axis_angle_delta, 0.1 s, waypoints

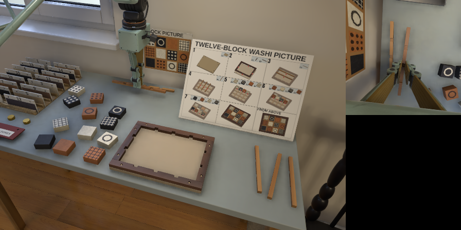R 1079 88 54, 0 0 -100, -100 3 0, 11. Camera 193 -326 614, 77 22 -60, 30 -96 3

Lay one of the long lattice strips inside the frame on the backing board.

position: -5.4 -4.6 2.2; rotation: -0.23 0.12 -0.97 0.3; gripper: 0.0
